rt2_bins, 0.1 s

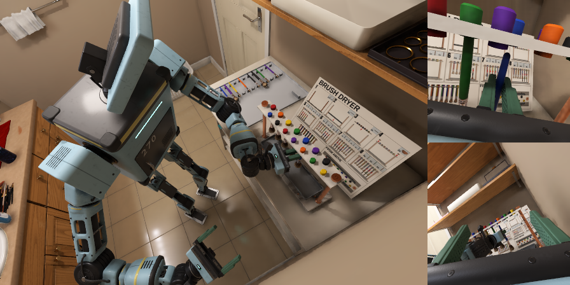R 506 -249 222, 51 73 45, 86 -41 -31, 99. L 650 166 180, 81 59 0, 59 -81 0, 11. Base. Camera 632 -272 906, -38 42 -82, 89 41 -20

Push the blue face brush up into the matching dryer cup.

0 128 128 128 128 128 128 24 129 128 130 128 128 128 255 128 128 128
